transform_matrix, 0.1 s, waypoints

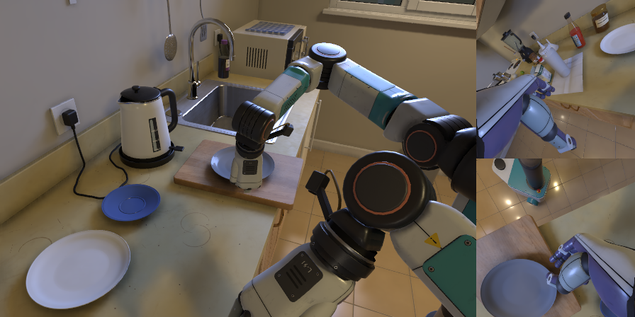R 306 -478 1002, -27 -75 -61, 21 57 -79, 19, tips 14 31 122, 23 67 123, 7 64 123, -8 30 74, -18 31 67. L 518 -42 1122, 0 0 -100, -100 0 0, 93, tips 15 10 122, 21 -103 119, 4 -105 123, -13 -106 119, -28 -102 98. Camera 655 115 1500, -39 -74 -55, -90 44 5
right matrix: -0.939 0.211 -0.270 0.306 0.343 0.570 -0.747 -0.478 -0.004 -0.794 -0.608 1.002; gripper: 0.019; thumb: 0.014 0.031 0.122; index: 0.023 0.067 0.123; middle: 0.007 0.064 0.123; ring: -0.008 0.030 0.074; little: -0.018 0.031 0.067
left matrix: 0.001 -1.000 -0.001 0.518 -1.000 -0.001 0.000 -0.042 0.000 0.001 -1.000 1.122; gripper: 0.093; thumb: 0.015 0.010 0.122; index: 0.021 -0.103 0.119; middle: 0.004 -0.105 0.123; ring: -0.013 -0.106 0.119; little: -0.028 -0.102 0.098

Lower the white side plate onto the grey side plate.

right matrix: -0.939 0.211 -0.271 0.307 0.344 0.576 -0.741 -0.475 -0.001 -0.789 -0.614 1.018; gripper: 0.020; thumb: 0.015 0.030 0.122; index: 0.023 0.064 0.123; middle: 0.006 0.064 0.123; ring: -0.008 0.031 0.077; little: -0.018 0.032 0.070
left matrix: 0.001 -1.000 -0.001 0.519 -1.000 -0.001 0.000 -0.042 0.000 0.001 -1.000 1.121
